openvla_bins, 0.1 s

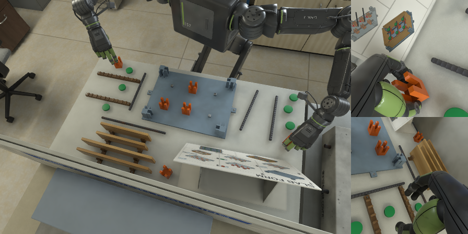R -288 -277 978, 10 44 89, 41 80 -44, 49, tips 15 15 124, 23 79 126, 7 79 125, -10 40 66, -21 39 59. L 480 104 896, 10 45 89, 74 -63 23, 31, tips 15 -23 124, 23 -69 125, 6 -69 125, -9 -40 63, -21 -39 57. Base. Camera 916, -9 -44 -89

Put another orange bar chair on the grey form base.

128 128 128 128 128 128 131 128 128 128 128 128 128 128 128 128 128 128 128 128 128 128 119 121 121 129 132 137 43 128 128 128 128 128 128 128 128 128 128 128 128 128 128 128 128 128 128
